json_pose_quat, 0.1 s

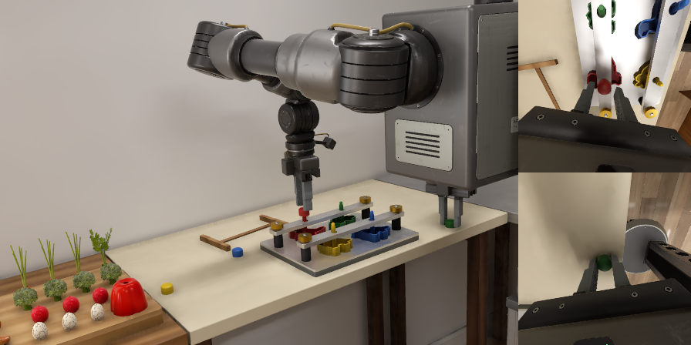R 324 -231 855, 0 0 -100, -97 -23 0, 25. L 479 104 946, 0 0 -100, -97 26 0, 36. Base. Camera -558 850 1347, 83 -50 -24, -53 -84 -8
{"right": {"position": [0.324, -0.231, 0.855], "rotation": [0.001, 0.784, -0.621, 0.000], "gripper": 0.025}, "left": {"position": [0.479, 0.104, 0.946], "rotation": [0.001, 0.608, -0.794, 0.001], "gripper": 0.036}, "base": [0.000, 0.000, 0.000]}

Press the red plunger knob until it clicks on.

{"right": {"gripper": 0.020}, "left": {"position": [0.478, 0.104, 0.950], "rotation": [0.001, 0.608, -0.794, 0.000]}}
